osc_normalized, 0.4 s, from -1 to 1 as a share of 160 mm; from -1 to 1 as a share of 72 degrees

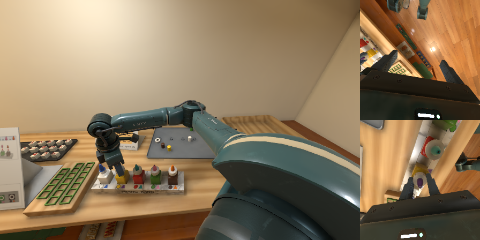R 471 -132 102, 0 0 -100, -98 22 0, 32. L 316 156 280, 0 0 -100, 0 100 0, 110. Base. Head -48 31. Camera 89 -67 517, 57 -63 -52, -74 -67 0

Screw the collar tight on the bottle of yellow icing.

[0.000, 0.000, 0.000, 0.000, 0.001, -0.003, 0.23, 0.000, 0.000, 0.000, 0.000, 0.000, 0.000, -1.00, 0.000, 0.000, 0.000, 0.000, 0.000]
